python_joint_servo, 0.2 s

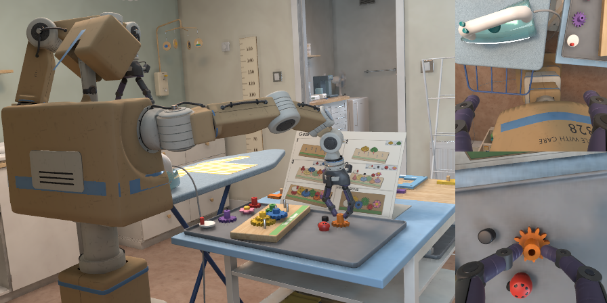R joints 100 37 -132 41 -61 29 -152, 510 -522 44, 12 -3 -99, -29 -96 0, 22, tips 0 -19 146, 0 19 146. L joints 170 -2 -118 87 -63 78 -91, 276 69 413, 0 0 -100, 0 -100 0, 126, tips 0 75 146, 0 -74 147. Torso joints 440. Base. Camera -915 -992 489, 85 51 -15, 51 -86 -7
right.servo_j([1.744, 0.645, -2.304, 0.709, -1.065, 0.502, -2.654])
right.gripper.move(0.022)
right.move_thumb(0.000, -0.019, 0.146)
right.move_index(0.000, 0.019, 0.146)
left.servo_j([2.961, -0.037, -2.060, 1.525, -1.101, 1.367, -1.590])
left.gripper.move(0.126)
left.move_thumb(0.000, 0.075, 0.146)
left.move_index(0.000, -0.074, 0.147)
torso.move(0.440)
base.move(0.000, 0.000, 0.000)

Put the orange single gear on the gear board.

right.servo_j([1.730, 0.647, -2.299, 0.708, -1.050, 0.495, -2.649])
right.gripper.move(0.014)
right.move_thumb(0.000, -0.015, 0.144)
right.move_index(0.000, 0.011, 0.143)
left.servo_j([2.961, -0.036, -2.059, 1.527, -1.101, 1.367, -1.589])
